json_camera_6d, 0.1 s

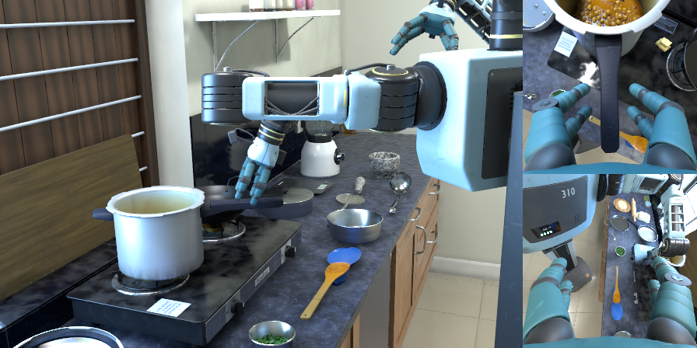R 365 -274 1324, -40 82 -41, -91 -32 26, 112, tips 19 -66 131, 19 66 131, -19 66 131, -19 -66 131. L -34 44 1365, -37 90 23, -3 -26 96, 52, tips 19 34 131, 19 -34 131, -19 -34 131, -19 34 131. Camera 1505, -3 -96 -26
{"right": {"position": [0.365, -0.274, 1.324], "rotation": [-0.086, -0.475, -0.876, -0.912, -0.316, 0.261], "gripper": 0.112, "thumb": [0.019, -0.066, 0.131], "index": [0.019, 0.066, 0.131], "middle": [-0.019, 0.066, 0.131], "ring": [-0.019, -0.066, 0.131]}, "left": {"position": [-0.034, 0.044, 1.365], "rotation": [-0.927, -0.353, -0.129, -0.033, -0.264, 0.964], "gripper": 0.052, "thumb": [0.019, 0.034, 0.131], "index": [0.019, -0.034, 0.131], "middle": [-0.019, -0.034, 0.131], "ring": [-0.019, 0.034, 0.131]}}

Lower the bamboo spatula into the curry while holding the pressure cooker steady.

{"right": {"position": [0.366, -0.274, 1.324], "rotation": [-0.085, -0.474, -0.876, -0.912, -0.317, 0.260], "gripper": 0.112, "thumb": [0.019, -0.066, 0.131], "index": [0.019, 0.066, 0.131], "middle": [-0.019, 0.066, 0.131], "ring": [-0.019, -0.066, 0.131]}, "left": {"position": [-0.003, -0.003, 1.362], "rotation": [-0.946, -0.320, -0.050, 0.049, -0.295, 0.954], "gripper": 0.052, "thumb": [0.019, 0.034, 0.131], "index": [0.019, -0.034, 0.131], "middle": [-0.019, -0.035, 0.131], "ring": [-0.019, 0.034, 0.131]}}
